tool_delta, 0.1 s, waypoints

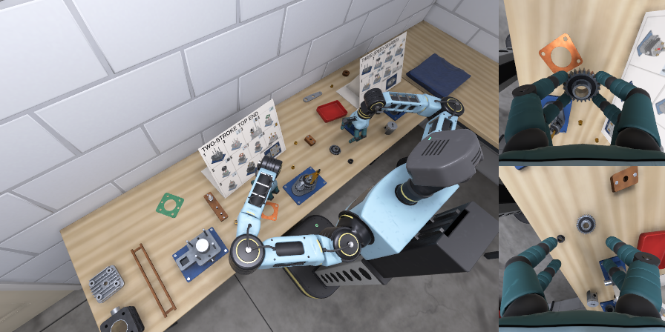R 515 888 653, -1 100 0, -30 0 95, 64, tips 19 -40 131, 19 40 131, -19 40 131, -19 -40 131. L 102 933 372, -1 100 0, -74 0 67, 36, tips 19 26 130, 19 -26 131, -19 -24 130, -19 23 130. Base. Camera 1068, 4 88 46, 100 -4 0

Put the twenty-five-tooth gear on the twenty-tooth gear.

R500500500500500500499t500500500i500500500m500500500r500500500 L425457495501499510485t499481494i501533485m501530486r501471487 B500499500
